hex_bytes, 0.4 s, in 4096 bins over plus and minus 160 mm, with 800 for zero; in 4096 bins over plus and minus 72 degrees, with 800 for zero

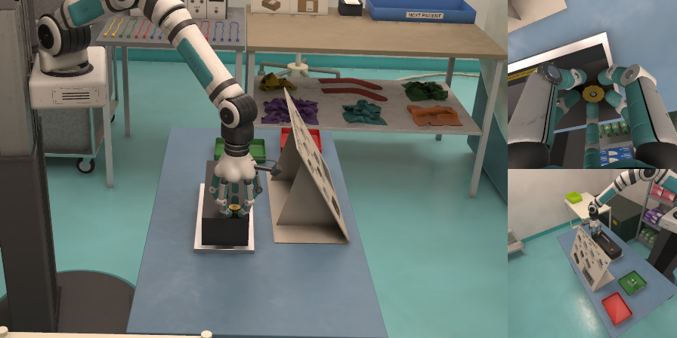R -11 871 1514, 0 100 0, -94 0 -34, 36, tips 0 -26 146, 24 -8 146, 15 21 147, -15 21 146, -24 -8 146. Base. Camera 1802, 2 45 89, 100 -4 0

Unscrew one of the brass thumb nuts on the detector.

800800800800800800DFC8008738007958207FE7B379780084379F800871829801800800800
